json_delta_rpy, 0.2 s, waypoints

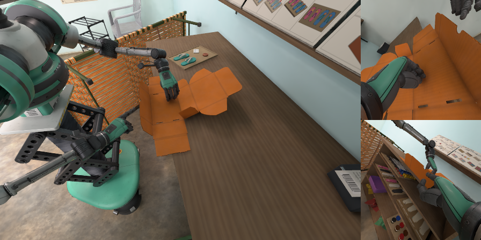R 312 -108 793, 41 39 -83, 59 58 56, 0, tips 39 83 86, 26 139 102, 6 40 64, -10 38 58, -22 38 54. L 521 30 816, 5 -11 -99, -16 98 -11, 0, tips 14 -54 119, 22 -53 125, 5 -42 118, -13 -55 121, -27 -57 109. Base. Camera 476 -617 1369, 10 66 -75, 98 -20 -4

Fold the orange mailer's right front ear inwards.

{"right": {"position": {"x": -9.5, "y": -38.7, "z": 2.0}, "rotation": {"roll": -4.0, "pitch": 2.9, "yaw": 1.9}, "thumb": {"thumb_x": -0.3, "thumb_y": 0.0, "thumb_z": -0.2}, "index": {"index_x": 1.0, "index_y": 5.0, "index_z": -6.0}, "middle": {"middle_x": 0.0, "middle_y": 0.1, "middle_z": 0.0}, "ring": {"ring_x": 0.0, "ring_y": 0.0, "ring_z": 0.1}, "little": {"little_x": 0.1, "little_y": 0.0, "little_z": 0.0}}, "left": {"position": {"x": -0.1, "y": 0.5, "z": -3.0}, "rotation": {"roll": 0.2, "pitch": 0.1, "yaw": 0.1}, "thumb": {"thumb_x": 1.4, "thumb_y": 14.8, "thumb_z": 5.2}, "index": {"index_x": -0.6, "index_y": -2.3, "index_z": 0.9}, "middle": {"middle_x": -0.7, "middle_y": -12.2, "middle_z": 6.7}, "ring": {"ring_x": 0.0, "ring_y": 0.8, "ring_z": 0.0}, "little": {"little_x": 0.0, "little_y": 0.1, "little_z": 0.0}}, "base": {"forward": -0.1, "left": 0.3, "turn_left": 0.0}}
